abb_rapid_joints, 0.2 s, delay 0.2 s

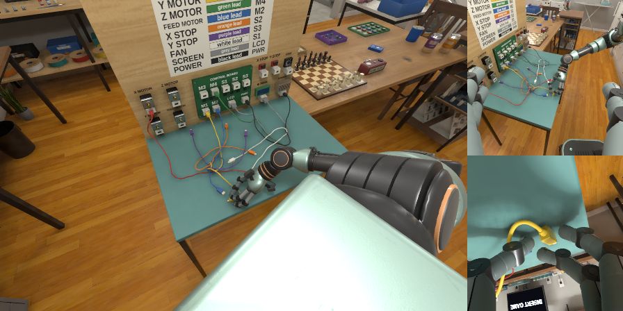R joints -33 56 113 88 -44 -140, 356 -286 21, 32 60 -73, -75 63 19, 14, tips 0 -21 145, 12 23 147, -12 -2 139. L joints -15 147 116 45 66 147, 431 127 494, 0 -96 -29, -100 0 0, 126, tips 0 75 145, 12 -74 147, -12 -74 147. Torso joints 731. Base. Camera 107 -52 686, 45 -42 -78, -68 -73 0
T_ROB_R: MoveAbsJ [-33.1,56.3,112.5,88.5,-44.1,-139.7], vmax, fine, tool0;
T_ROB_R: g_MoveTo 13.9;
T_ROB_R: Set_thumb [0.0,-20.8,145.1];
T_ROB_R: Set_index [11.5,22.6,146.6];
T_ROB_R: Set_middle [-11.5,-2.2,139.0];
T_ROB_L: MoveAbsJ [-14.9,146.5,116.5,44.8,66.1,147.5], vmax, fine, tool0;
T_ROB_L: g_MoveTo 126.1;
T_ROB_L: Set_thumb [0.0,75.1,145.5];
T_ROB_L: Set_index [11.5,-74.1,146.5];
T_ROB_L: Set_middle [-11.5,-74.1,146.5];
Set_torso [730.8];
Set_base [0.0,0.0,0.0];

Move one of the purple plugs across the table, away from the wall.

T_ROB_R: MoveAbsJ [-34.8,59.6,115.3,87.4,-39.8,-133.4], vmax, fine, tool0;
T_ROB_R: g_MoveTo 22.5;
T_ROB_R: Set_thumb [0.0,-20.4,144.9];
T_ROB_R: Set_index [11.5,19.6,146.6];
T_ROB_R: Set_middle [-11.5,19.8,147.0];
Set_base [0.0,0.1,0.0];
